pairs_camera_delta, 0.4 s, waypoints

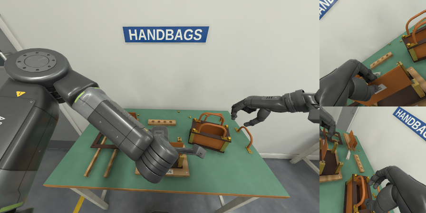R 329 54 432, -12 70 70, -66 -58 47, 31, tips 15 23 125, 24 70 126, 6 69 125, -10 40 66, -21 39 59. L 12 156 443, 2 66 75, 1 75 -66, 0, tips 15 -41 124, 24 -51 126, 6 -52 125, -10 -43 55, -22 -42 51. Base. Camera 1409, 0 -79 -61

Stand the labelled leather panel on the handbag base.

R: position x=+0 y=+0 z=+0 thumb thumb_x=+0 thumb_y=+0 thumb_z=+0 index index_x=-1 index_y=+0 index_z=+0 middle middle_x=+0 middle_y=+0 middle_z=+0 little little_x=+0 little_y=+0 little_z=+0 | L: position x=+0 y=+38 z=+29 thumb thumb_x=+8 thumb_y=-45 thumb_z=-32 index index_x=-10 index_y=+28 index_z=-18 middle middle_x=-2 middle_y=+21 middle_z=-14 ring ring_x=+0 ring_y=+1 ring_z=+0 little little_x=+0 little_y=+0 little_z=+0 | base forward=+0 left=+0 turn_left=+0.0
